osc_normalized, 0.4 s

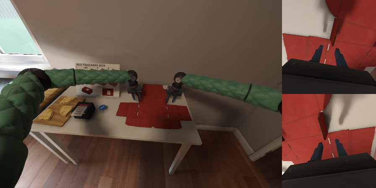R 803 -172 69, 0 17 -98, 0 -98 -17, 40. L 803 97 70, 1 -18 -98, 0 -98 18, 40. Base. Head 5 38. Camera 154 7 638, 78 7 -62, 9 -100 0

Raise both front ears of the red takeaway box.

[-0.253, -0.484, -0.015, -0.100, 0.002, -0.002, 0.27, -0.253, 0.482, -0.012, 0.099, 0.000, 0.003, 0.27, 0.000, 0.000, 0.000, 0.000, 0.000]
